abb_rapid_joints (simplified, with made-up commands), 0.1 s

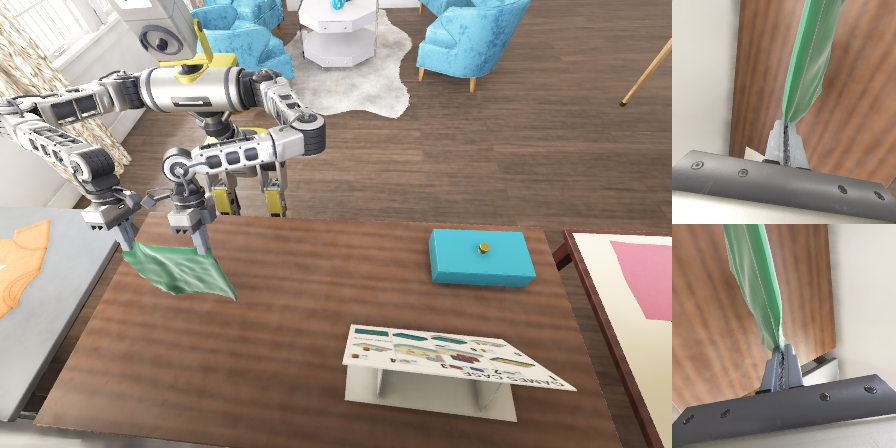R joints 109 23 -101 92 84 -77 -18, 535 -65 1066, 42 -1 -91, 91 -2 42, 4. L joints 97 35 -85 97 75 -86 -29, 539 132 1067, 42 -1 -91, -91 1 -42, 4. Torso joints 428. Base. Camera 879 511 1674, -57 -9 -82, -7 100 -6
T_ROB_R: MoveAbsJ [109.3,23.1,-101.3,92.5,83.9,-77.1,-18.2], v10, fine, tool0;
T_ROB_R: g_MoveTo 3.7;
T_ROB_L: MoveAbsJ [97.3,35.1,-85.5,97.0,75.3,-85.8,-28.9], v10, fine, tool0;
T_ROB_L: g_MoveTo 3.9;
Set_torso [427.5];
Set_base [0.0,0.0,0.0];

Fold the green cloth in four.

T_ROB_R: MoveAbsJ [109.3,23.1,-101.4,92.6,83.8,-77.1,-18.1], v10, fine, tool0;
T_ROB_R: g_MoveTo 0.0;
T_ROB_L: MoveAbsJ [97.3,35.2,-85.5,97.1,75.2,-85.8,-28.8], v10, fine, tool0;
T_ROB_L: g_MoveTo 0.0;
